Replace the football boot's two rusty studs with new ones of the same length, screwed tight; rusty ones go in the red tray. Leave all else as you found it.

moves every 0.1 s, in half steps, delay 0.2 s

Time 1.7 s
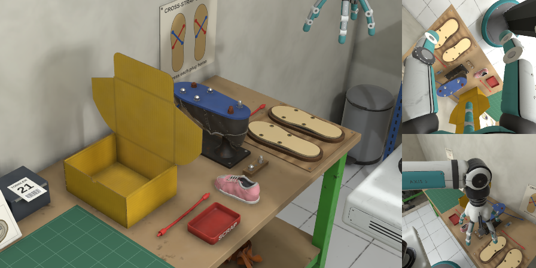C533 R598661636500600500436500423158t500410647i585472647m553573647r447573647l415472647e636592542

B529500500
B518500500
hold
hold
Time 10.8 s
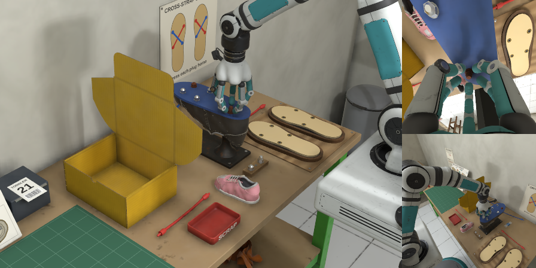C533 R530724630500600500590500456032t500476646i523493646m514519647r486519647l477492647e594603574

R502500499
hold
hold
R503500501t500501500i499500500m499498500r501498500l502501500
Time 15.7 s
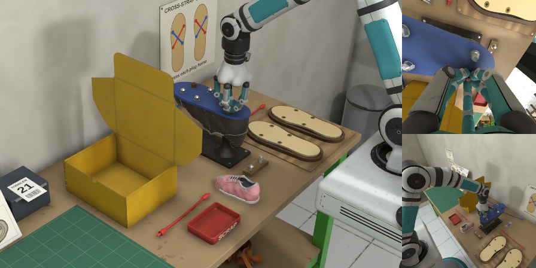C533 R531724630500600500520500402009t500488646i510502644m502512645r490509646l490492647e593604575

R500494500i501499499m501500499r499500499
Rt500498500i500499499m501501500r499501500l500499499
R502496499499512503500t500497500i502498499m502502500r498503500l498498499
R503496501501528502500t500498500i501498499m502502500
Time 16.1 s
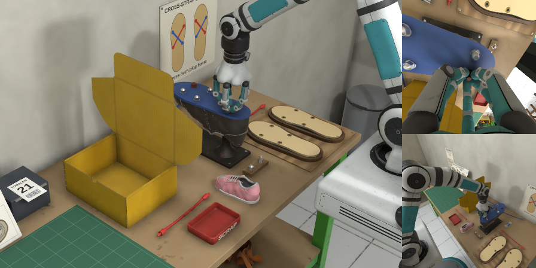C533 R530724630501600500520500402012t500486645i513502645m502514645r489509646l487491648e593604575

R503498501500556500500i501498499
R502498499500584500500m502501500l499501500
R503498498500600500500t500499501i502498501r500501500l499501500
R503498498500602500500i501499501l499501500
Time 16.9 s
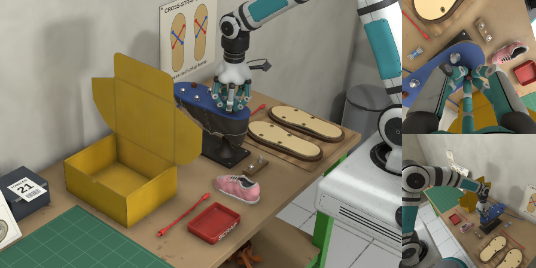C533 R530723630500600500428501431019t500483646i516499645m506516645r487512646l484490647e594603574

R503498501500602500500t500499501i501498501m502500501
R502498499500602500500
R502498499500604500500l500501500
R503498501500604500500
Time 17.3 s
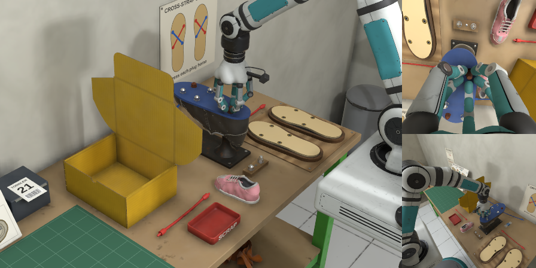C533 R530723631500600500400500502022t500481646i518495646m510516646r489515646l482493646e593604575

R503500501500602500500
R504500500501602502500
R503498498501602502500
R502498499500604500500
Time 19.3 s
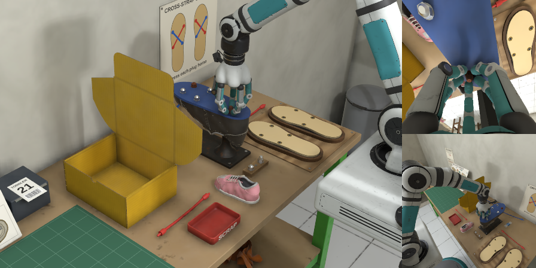C533 R530725630500600500588500452022t500481647i518495647m511516647r489515646l482494647e593604575

R502500499500500500500t500501500i499500500m500499500
Rt500505500i496501500m498496500r502498501l504501500
Rt500506500i495501500m497495500r503497501l505502500
Rt500506500i495501500m497495500r503496500l505502500
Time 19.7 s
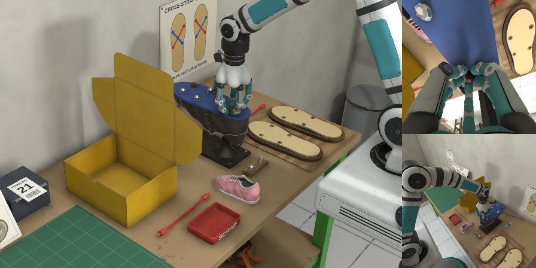C533 R530725630500600500588500452022t500481647i518495647m511515647r489515646l482494647e593604575

Rt500506500i495502500m499499500r504495500l505502500
R503498501500492500500t500501500i494502500r504495500l505502500
R502500499500456500500t500504497i495502497m496494496r504495497l505501497
R504500500500418500500t500509494i488503492m491487492r508490491l511503492
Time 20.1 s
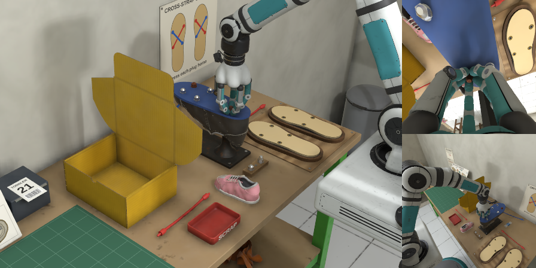C533 R530725630500600500588500452013t500487648i514496648m509513648r491512648l487496648e593604575

R503500501500400500500t500514492i482505487m488482488r512485487l516506488
R503498501500396500500t500514492m488483487r513485487l517507488
R503498501500396500500m489483488r513486488
R503498501498396501500
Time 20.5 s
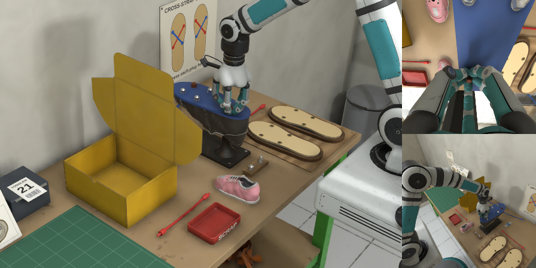C533 R530726630500600500599500512011t500488647i512496646m508512647r491510647l488495646e593604575

R503496501498396501500r514487488
R503498501500396500500
R503498501500396500500
R503498501500396500500l516508489
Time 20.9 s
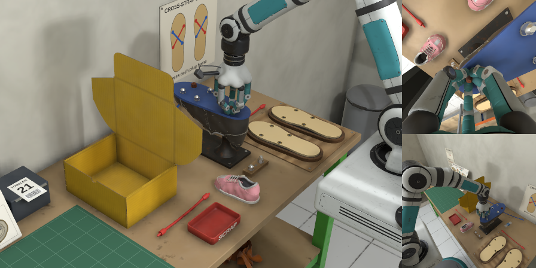C533 R530726630500600500561500579010t500488646i512496646m508511647r491510647l488495646e593604575

R503498501500396500500
R501498502500396500500
R501498502500396500500
R501498502500396500500
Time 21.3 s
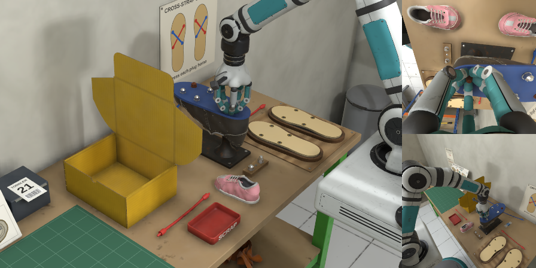C533 R530726630500600500486500599010t500488646i512496646m508511647r491510647l488496646e593604575

R501498502500398500500
R501498502500398500500
R501498502500396500500m488484488r515488488
R500498500501396502500
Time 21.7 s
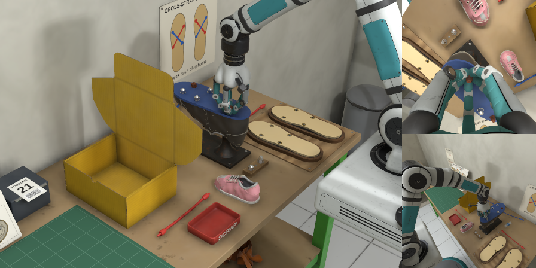C533 R530726630501600500420501560010t500488647i512496646m508511647r491510646l488496646e593604575

R500498500501396502500
R500498500500396500500
R500498500500396500500
R500498500500396500500i483505489l515509490
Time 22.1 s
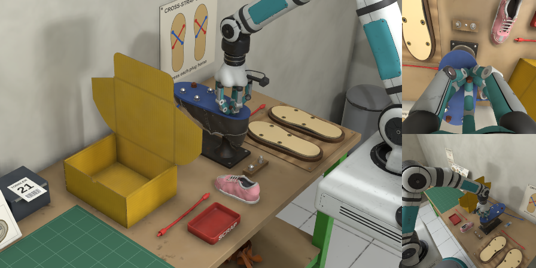C533 R530726630500600500401500485010t500488647i512496646m508511647r492510646l489496646e593604575

R502498499500396500500
R502498499500396500500
R502498499501396502500
R502498499501396502500
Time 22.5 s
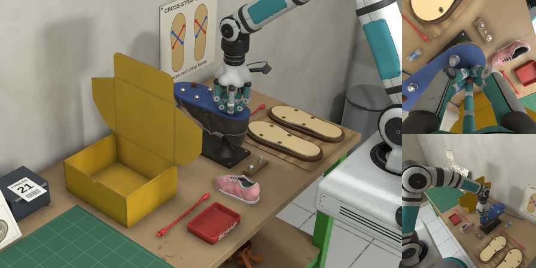C533 R530725631500600500441500419010t500488646i512496646m509511647r492511646l488496646e593604575

R502498499500398500500
R502498499500428500500
R502498499500470500500
hold
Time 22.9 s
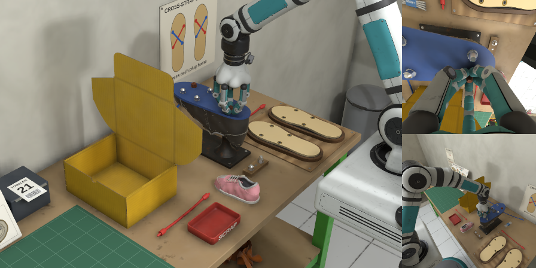C533 R530725631500600500513500401010t500488646i512496646m509511647r492511646l488497646e593604575

Ri483506488m487485488l515507489
Rt500511494i484505490m488486490r512488490l514506491
Rt500505497i493503496m494493496r506495496l506503496
R503496498t500499500i500500501m500499500r500501500l500500501
R503492498i501500500m501500500l499500500
R503488498r500501500
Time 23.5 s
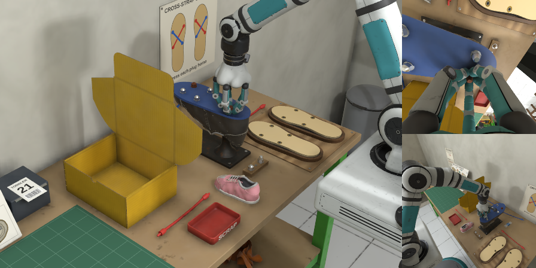C533 R530725631500600500520500402012t500488647i513496647m509512647r492511647l488496646e593604575

R503488498t500500499i500500499m500501499l500500499
Rt500499499i501500499m501502499r499501499l498500499
R503498501500512500500t500494500i504499500m502504500r497503500l495499500
R503498501500528500500t500494500m502503500l495498500
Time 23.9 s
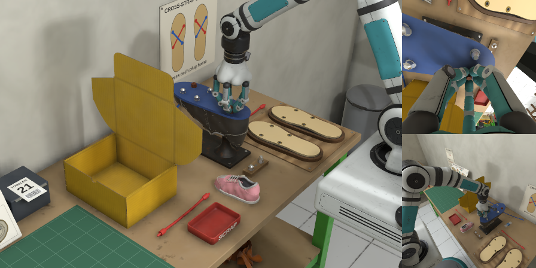C533 R530724630500600500519500402014t500486647i514495647m510512647r491512647l487496646e594603574

R503498501500556500500t500496500
R502498499500584500500t500499500
R502498499500598500500i501500500
R503500501501602502500m499500500
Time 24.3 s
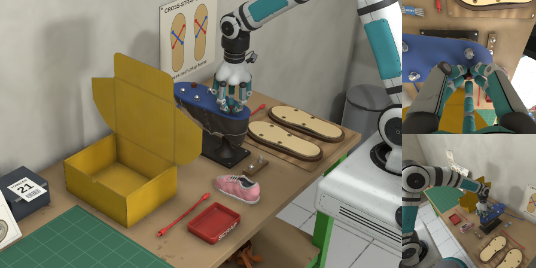C533 R530724630500600500487500401023t500480646i517494647m512516647r489515647l482494646e594603574

R503500501501604502500
R503498501500604500500
R502498499500602500500
R502498499500602500500
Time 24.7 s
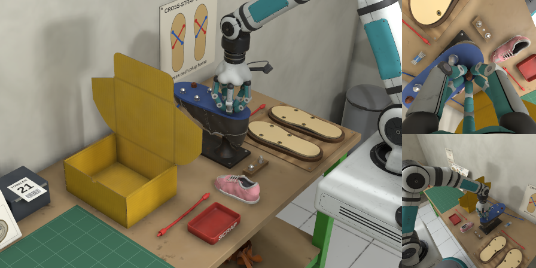C533 R530724630500600501421500439023t500481647i518494647m511516647r489515647l482494646e594603574

R503498501498602501500
R503498501498602501500
R503498501500604500500
R502498499500604500500
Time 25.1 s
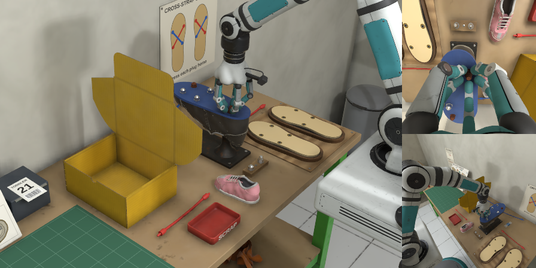C533 R530724630500600500401500512023t500481647i518494647m511516647r489515647l482494646e593604574

R503498498500602500500
R504498500500602500500
R503498501501602502500
R503498501501604502500
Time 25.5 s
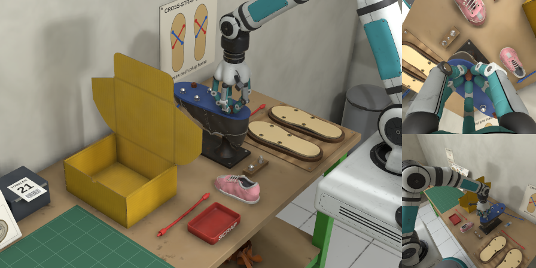C533 R530724630501600500439501579023t500481647i518494647m511516647r489515647l482494646e593604575

R503498501500604500500
R503498501500602500500
R502500499500602500500
R502498499500604500500
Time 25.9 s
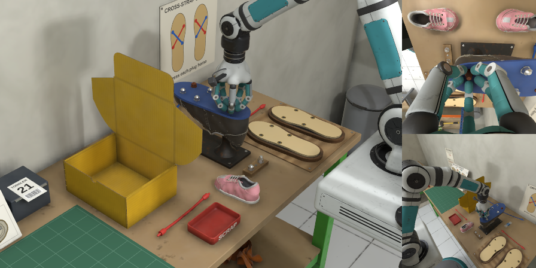C533 R530724630500600500513500599023t500481647i518494647m511516647r489515647l482494646e594604575

R503498501501604502500
R504498500501602502500
R503498498500602500500
R502498499500602500500
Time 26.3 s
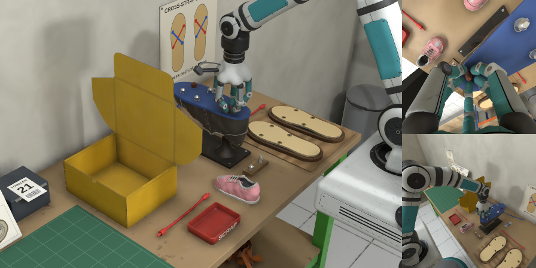C533 R530724630500600500579500561023t500481647i518494647m511516647r489515647l482494646e593604575

R503498501500602500500
R503498501501602502500
R503504501501584502500
R502508499500556500500
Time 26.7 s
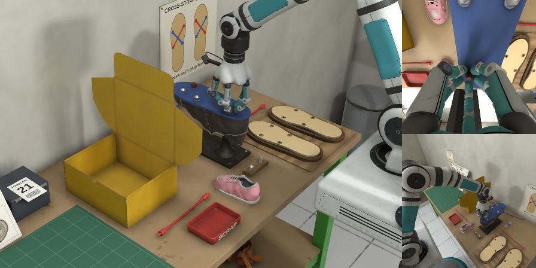C533 R530724630500600500599500487023t500481647i518494647m511516647r489515647l482494646e594604575

R502508499500530500500
hold
R504498500500502500500
hold
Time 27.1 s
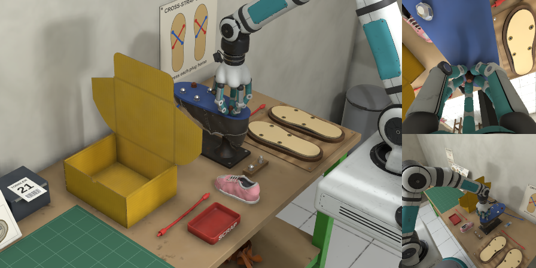C533 R530725630500600500588500452023t500481647i518494647m511516647r489515647l482494646e593604575

R503498501i499500500m500499500r501499500
Rt500504500i496501500m498496500r503496500l503501501
R502500499t500505500i495502500m497495500l504501501
Rt500505500i495502500m497495500r504495500l504502500
Rt500505500i495502500m496495500r504495500l506502500
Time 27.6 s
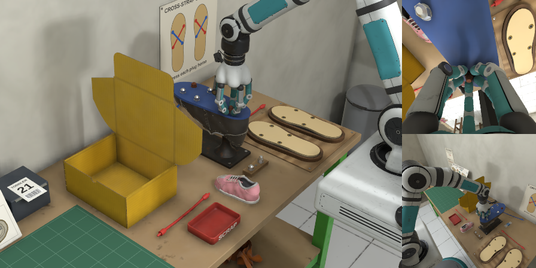C533 R530725630500600500587500452018t500483647i516495647m510514647r490513647l483494647e593604575

Rt500503500i500500499m499499499r503497499l506502499
R503500501500498500500t500500499i500500499r501499499l506502500
R503500501500468500500t500505497i492503495m495493495r505493495l506502496
R503500501500426500500t500509495i485505492m491487492r509488492l511503492
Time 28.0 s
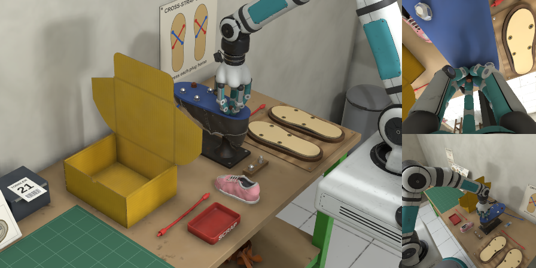C533 R530725630500600500588500452013t500486648i515495648m509512648r492511648l487496648e593604575

R503500501498404501500t500513493i479506488m487482488r513483488l517506488
R503498501498398501500t500513493m488481487r514483487l517507488
R503498501500396500500i480507488r514484487
R502498499501396502500i481507488
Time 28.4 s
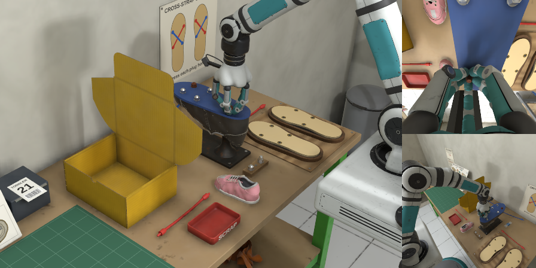C533 R530725630500600499600500506010t500487646i513495647m507512647r492509647l488495647e593604575

R502498499501396502500m490482487r514485487
R502498499500396500500r515485487
R502498499500396500500
R502498499500396500500m491481487l517508488
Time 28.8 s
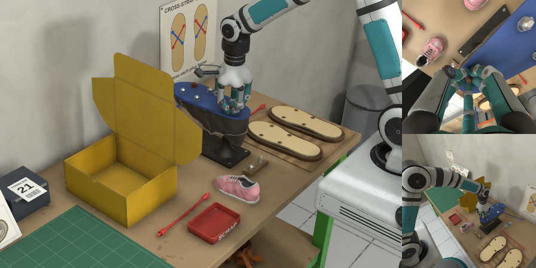C533 R530725630500600500566500575010t500487646i513495647m507512647r492509647l488496646e593604575

R502498499500396500500
R502498499499396498500
R502498499499396498500
R502498499500396500500
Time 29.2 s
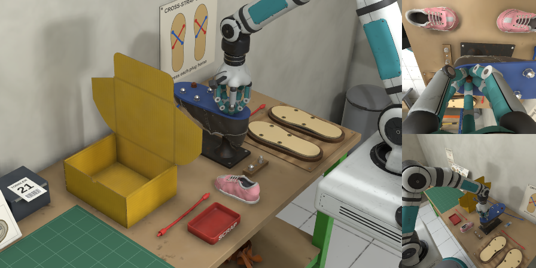C533 R530725630500600500492500600010t500487646i513495647m507511647r492509647l488496646e593604575

R502498499500398500500
R502498499500398500500
R502498499500396500500
R502498499500396500500i482508488m491480487r515485487
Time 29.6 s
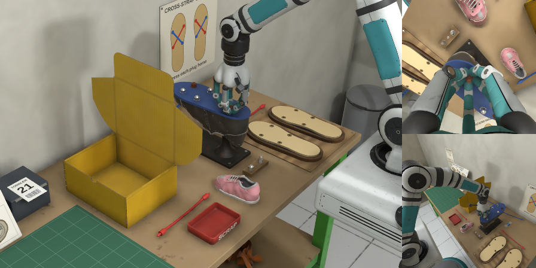C533 R530725630500600500424500565010t500487646i513495647m507511647r492509647l488496646e593604575

R502498499500396500500
R502498499500396500500
R502498499500396500500
R502498499500396500500
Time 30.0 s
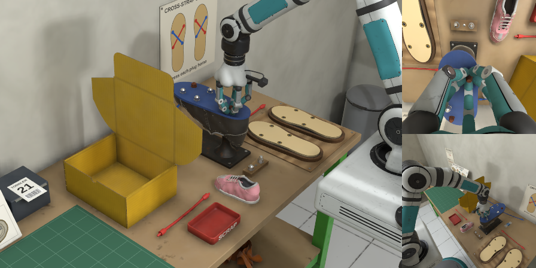C533 R530725630500600500400500491010t500487646i513495647m507511647r492509647l488496646e593604575

R502498499500396500500
R502500499502396499500
R502500499502396499500
R504498500500398500500m492480487r515486487l516508488
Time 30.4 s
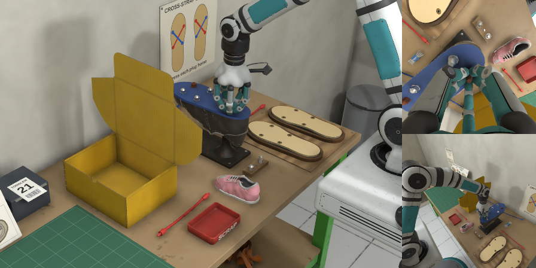C533 R530725630500600500437500422010t500487646i513495647m508511647r492509647l488496646e593604575

R504498500500398500500
R503500501500416500500
R503500501500456500500
hold
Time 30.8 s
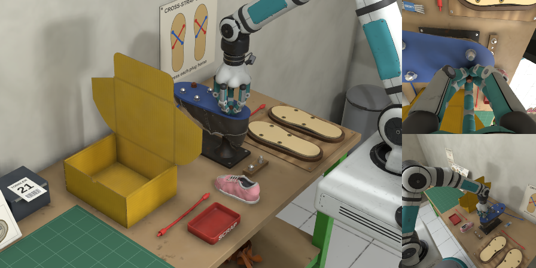C533 R530725630500600500508500400010t500487646i513495647m508511647r493509647l488496646e593604575

hold
R504498500t500510494i485508491m492484490r512488490l513506492
R504496500t500504498i494503497m497494497r505495497l505502497
R504492500t500499500i500499500m501500500r500501500l500500499
R504488500l500500499
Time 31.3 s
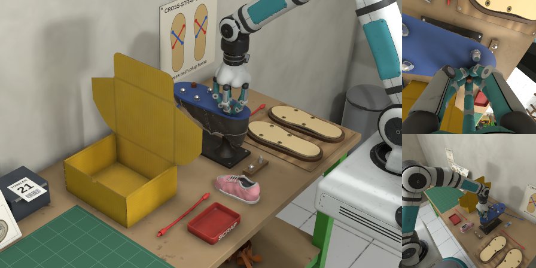C533 R530725630500600500520500402010t500487646i513495647m508511647r493510647l488496646e593604575

R503488501i500500499m501500499r500500499l500500499
R503492501501502502500t500500499i501500499m500500499r500500499l499500500
R503498501500516500500t500497500i503500500m501502500r499502500l497499500
R503498501500536500500t500496500i505499500m503505500r497505499l495499500
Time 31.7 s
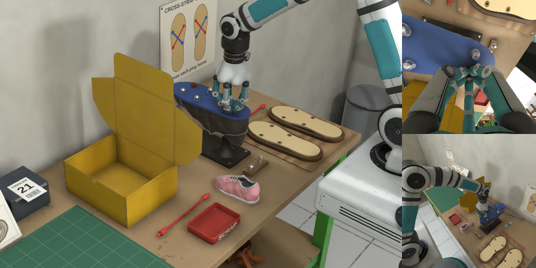C533 R530724630500600500519500402013t500486647i514494647m509512647r492511647l487496646e594604574

R502498499500564500500t500496500m502504500
R502498499500590500500i502500500r498503500l497499501
R503500501500600500500m500501500
R503500501501602502500
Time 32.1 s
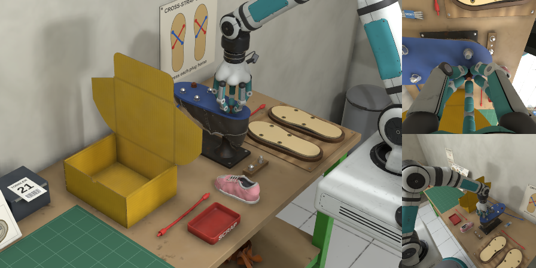C533 R530724630500600500482500402021t500482646i518494647m511515647r489515646l483495646e594603574

R503498501501604502500
R503498498498604501500
R502498499498602501500
R503498501500602500500
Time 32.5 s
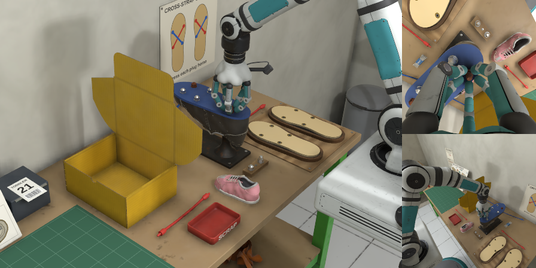C533 R530724630500600501418500443023t500481646i518494647m511516647r489516647l482494647e594603574

R503498501500604500500
R502498499500604500500
R502498499500602500500
R503498501500602500500
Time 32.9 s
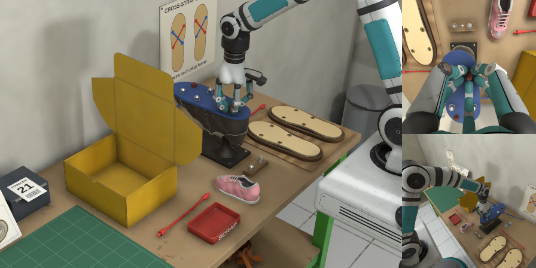C533 R530724630500600500402500518023t500481646i518494647m511516647r489516647l482494647e594604574

R503498501500602500500
R504498500501602502500
R503498498501604502500
R503498501498604501500
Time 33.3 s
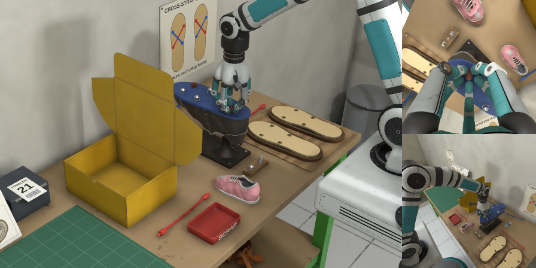C533 R530724630501600500443500582023t500481646i518494647m511516647r489516647l482494647e593604575

R503498501498602501500
R503500501500602500500
R502498499500604500500
R502498499500604500500
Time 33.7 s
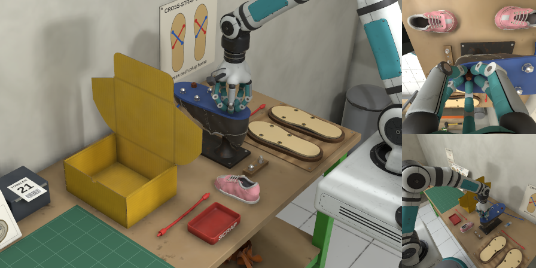C533 R530724630500600500518500598023t500481646i518494647m511516647r489516647l482494647e594604575

R503498501500602500500
R503498501500602500500
R502498499501602502500
R503498498501602502500
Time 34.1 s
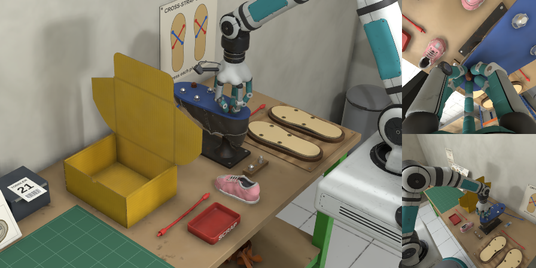C533 R530724630500600499583500556023t500481646i518494647m511516647r489516647l482494647e593604575

R503498498500604500500
R503500501500600500500
R503504501500574500500
R503508501500548500500
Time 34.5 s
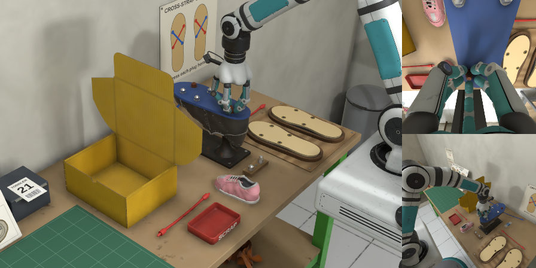C533 R530724630500600500598500481023t500481646i518494647m511516647r489516647l482494647e594603574

R502506499500524500500
R502502499
hold
hold
